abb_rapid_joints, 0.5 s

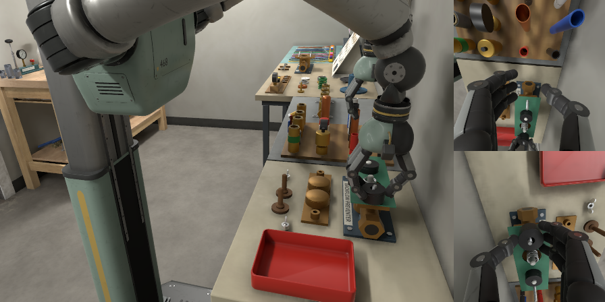R joints 111 13 -125 84 -62 25 -19, 582 -90 107, -4 0 -100, -100 0 4, 39, tips 0 -27 144, 23 23 146, 0 30 147, -23 23 146. L joints 120 28 -128 92 -66 26 -29, 580 209 166, -1 0 -100, 100 0 -1, 40, tips 0 29 145, 23 -28 146, 0 -28 146, -23 -28 146. Torso joints 763. Base. Camera 483 -725 468, -28 86 -42, 96 28 -5
T_ROB_R: MoveAbsJ [110.7,12.9,-124.9,84.0,-62.4,24.8,-19.3], vmax, fine, tool0;
T_ROB_R: g_MoveTo 39.3;
T_ROB_R: Set_thumb [0.0,-27.0,144.2];
T_ROB_R: Set_index [23.0,23.4,146.0];
T_ROB_R: Set_middle [0.0,30.0,147.0];
T_ROB_R: Set_ring [-23.0,23.2,145.9];
T_ROB_L: MoveAbsJ [120.1,28.0,-128.3,92.0,-66.2,26.1,-29.5], vmax, fine, tool0;
T_ROB_L: g_MoveTo 40.0;
T_ROB_L: Set_thumb [0.0,29.4,144.8];
T_ROB_L: Set_index [23.0,-27.9,146.4];
T_ROB_L: Set_middle [0.0,-28.3,146.4];
T_ROB_L: Set_ring [-23.0,-27.6,146.5];
Set_torso [763.2];
Set_base [0.0,0.0,0.0];

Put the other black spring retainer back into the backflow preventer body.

T_ROB_R: MoveAbsJ [115.0,11.4,-122.4,82.6,-66.5,30.1,-19.9], vmax, fine, tool0;
T_ROB_R: g_MoveTo 24.4;
T_ROB_R: Set_thumb [0.0,-20.0,143.2];
T_ROB_R: Set_index [23.0,23.0,146.0];
T_ROB_R: Set_middle [0.0,20.0,144.9];
T_ROB_R: Set_ring [-23.0,22.8,145.9];
T_ROB_L: MoveAbsJ [120.1,28.0,-128.3,91.9,-66.2,26.1,-29.5], vmax, fine, tool0;
T_ROB_L: g_MoveTo 39.6;
T_ROB_L: Set_thumb [0.0,29.5,144.7];
T_ROB_L: Set_index [23.0,-27.5,146.5];
T_ROB_L: Set_middle [0.0,-28.1,146.4];
T_ROB_L: Set_ring [-23.0,-27.3,146.5];
